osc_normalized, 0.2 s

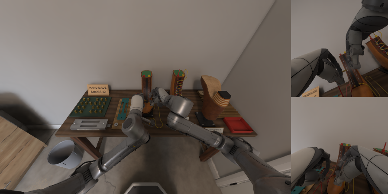R 580 -29 198, 31 55 -78, 93 1 37, 6, tips 17 35 122, 18 66 124, 7 47 80, -10 43 71. L 584 17 186, 74 -14 -66, -67 -7 -74, 0, tips 18 -43 123, 20 -56 123, 7 -49 68, -11 -46 61. Base. Head 0 42. Camera 138 -1 618, 74 0 -67, 0 -100 0

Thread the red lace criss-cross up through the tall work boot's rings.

[0.014, 0.088, -0.039, 0.014, 0.001, 0.021, 0.89, 0.000, 0.000, 0.000, 0.000, 0.000, 0.000, 0.000, 0.000, 0.000, 0.000, 0.000, 0.000, 0.000, 0.000, 0.000, 0.000, 0.000, 0.000, 0.99, 0.000, 0.000, 0.000, 0.000, 0.000, 0.000, 0.000, 0.000, 0.000, 0.000, 0.000, 0.000, 0.000, 0.000, 0.000, 0.000, 0.000]
